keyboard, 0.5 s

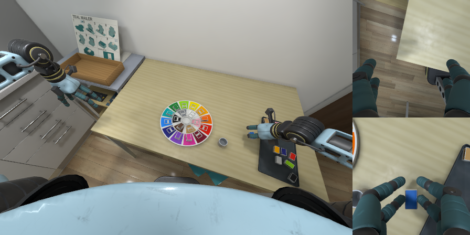R 374 522 243, -2 91 42, 100 0 7, 17, tips 19 -17 131, 19 16 131, -19 18 132, -19 -18 132. L -423 415 340, 0 100 0, 100 0 -5, 112, tips 19 66 131, 19 -66 131, -19 -66 131, -19 66 131. Base. Camera 611, 0 85 52, 100 0 0

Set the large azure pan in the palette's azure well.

R> a97 r2 w64 q22 middle 0 -2 -1 ring 0 1 -2
